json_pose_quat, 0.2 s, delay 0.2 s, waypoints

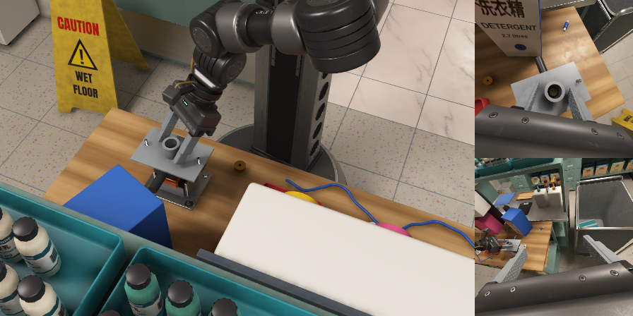R 443 -373 428, 74 34 -58, 42 -91 -1, 110. L 521 55 124, 51 -23 -83, -42 -91 -1, 56. Camera 1029 536 972, -51 -33 -79, -54 84 -1
{"right": {"position": [0.443, -0.373, 0.428], "rotation": [0.101, -0.869, -0.188, -0.446], "gripper": 0.110}, "left": {"position": [0.521, 0.055, 0.124], "rotation": [0.060, 0.933, -0.207, 0.288], "gripper": 0.056}}

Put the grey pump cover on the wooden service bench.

{"right": {"rotation": [0.098, -0.871, -0.182, -0.447]}, "left": {"position": [0.521, 0.054, 0.124], "rotation": [0.061, 0.933, -0.207, 0.289], "gripper": 0.023}}
